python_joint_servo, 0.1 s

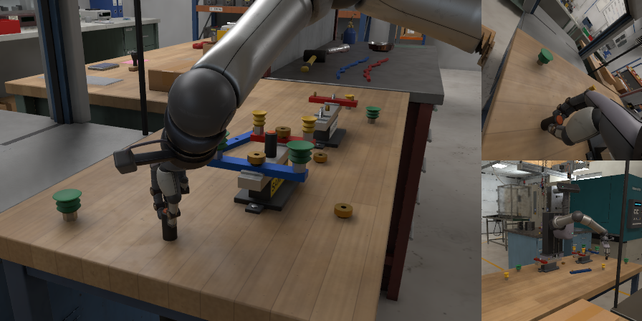R joints 110 13 57 95 77 83 -50, 521 -24 916, 0 0 -100, 67 -75 0, 12, tips 13 26 104, 20 51 106, 5 50 105, -8 34 51. Torso joints 771. Base. Camera 288 456 1204, 25 -90 -37, -96 -27 2
arm.servo_j([1.919, 0.227, 0.992, 1.661, 1.350, 1.452, -0.876])
arm.gripper.move(0.012)
arm.move_thumb(0.013, 0.026, 0.104)
arm.move_index(0.020, 0.051, 0.106)
arm.move_middle(0.005, 0.050, 0.105)
arm.move_ring(-0.008, 0.034, 0.051)
torso.move(0.771)
base.move(0.000, 0.000, 0.000)

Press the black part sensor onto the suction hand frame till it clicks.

arm.servo_j([1.961, 0.243, 1.014, 1.675, 1.381, 1.476, -0.903])
arm.gripper.move(0.000)
arm.move_thumb(0.016, 0.050, 0.094)
arm.move_index(0.017, 0.037, 0.100)
arm.move_middle(0.004, 0.038, 0.099)
arm.move_ring(-0.008, 0.034, 0.049)
